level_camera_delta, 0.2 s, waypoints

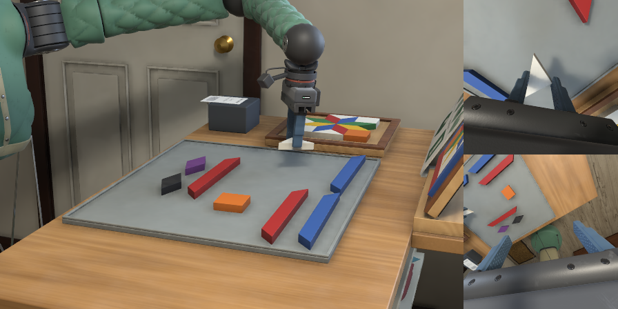R -165 60 1197, 0 100 0, -63 0 -77, 110. L 138 426 1511, -6 100 2, -19 -3 98, 39. Camera 508, 0 29 96, 100 0 0

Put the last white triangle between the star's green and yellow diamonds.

R500500500500500500500 L533500541503483502492
